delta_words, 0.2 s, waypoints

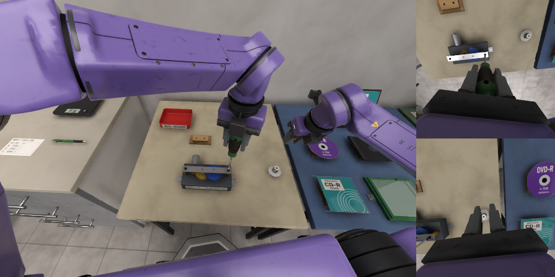R 285 419 325, -1 95 30, 100 0 4, 20. L 72 335 248, 0 100 0, 94 0 -34, 35. Base. Head -8 52. Camera 575, 0 79 62, 100 0 0

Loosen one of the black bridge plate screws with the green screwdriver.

R away 1 L left 4 down 2 ccw 37 tipleft 1 close 10 B500500500
